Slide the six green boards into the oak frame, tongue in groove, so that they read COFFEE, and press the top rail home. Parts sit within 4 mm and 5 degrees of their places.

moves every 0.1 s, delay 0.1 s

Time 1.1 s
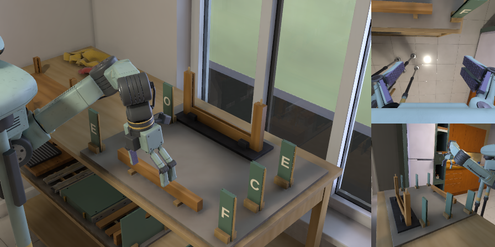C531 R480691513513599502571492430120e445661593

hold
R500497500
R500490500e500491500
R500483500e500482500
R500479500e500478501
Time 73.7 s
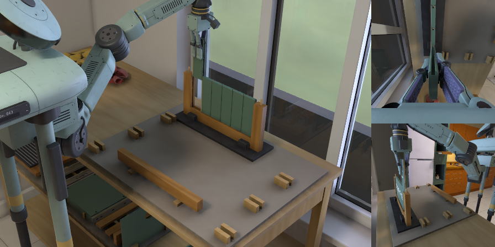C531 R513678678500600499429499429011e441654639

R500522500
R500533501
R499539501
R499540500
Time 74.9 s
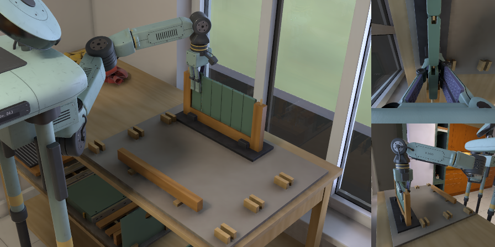C531 R513713679499600499429499430011e429668649

hold
hold
R500501500500500500514
hold
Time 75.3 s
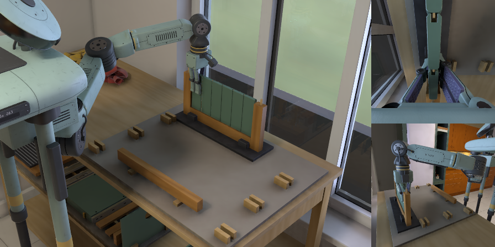C531 R512714679500600499429499430011e429669650

hold
hold
hold
hold
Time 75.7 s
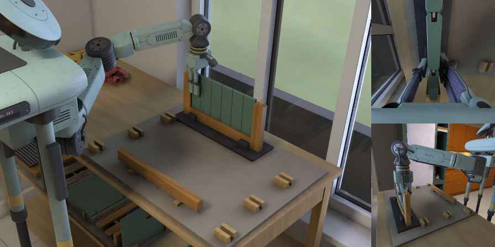C531 R512714679500600499429499430025e429669650

R500495500
R500482500
R501466499
R501448498502502499500
R502441493506506498533
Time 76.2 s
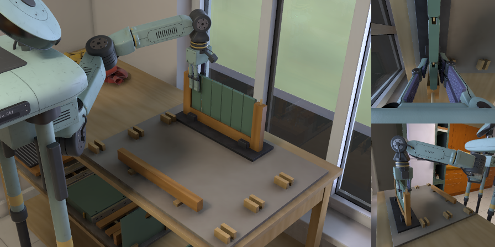C531 R513705678500600499429499430025e431664647

R504447482513514495500
R507457472519522493500e477479494
R506467466520526491500e471490500
R505475463518528491500e473504507
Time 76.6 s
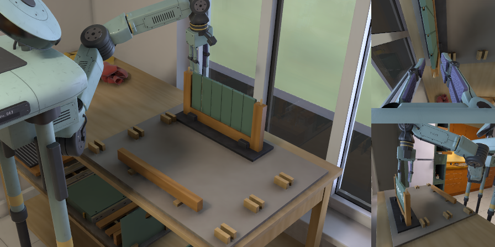C531 R515684670509598519415518450045e424655644

R502482460515530492500e474510509
R500489457512531494500e476511508
R496497456509531497500
R493503456508533500500
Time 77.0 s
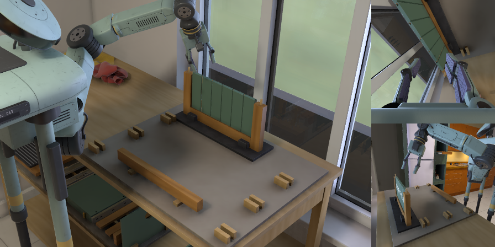C531 R516678655528591530406533489058e416658646

R490509455508534502500
R488515455508534505500
R486520455509534508500
R484524455510534509500
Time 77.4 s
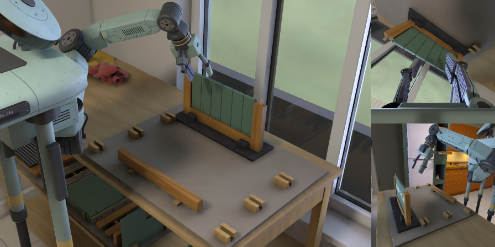C531 R511681635540588525414527542058e409663649

R482525456510534509500
R481526457509534509500
R481525458508535509500e499510504
R481524458506536509500e501511504
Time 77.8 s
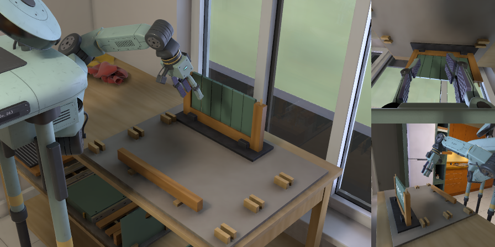C531 R505690619541589520437511577058e408667651

R479523459505537509500e507515504
R479522461504536510500
R479520462503536512500
R479518463502535514500
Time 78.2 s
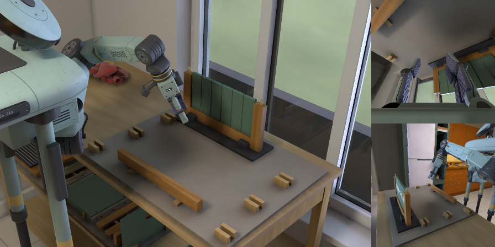C531 R496700600535593507490497599058e412674653

R479517465503534515500
R478516467504533516500
R478514469505532517500
R479512472506531518500
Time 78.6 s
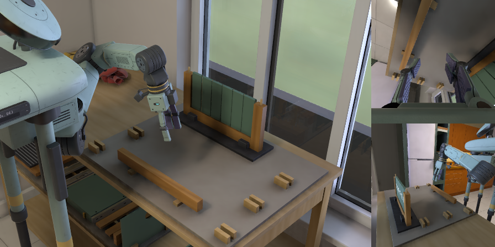C531 R487707586516599499538495592058e425675652

R482510477506527517500
R486508483505520513500
R491510490504512508500
R495511495502506504500
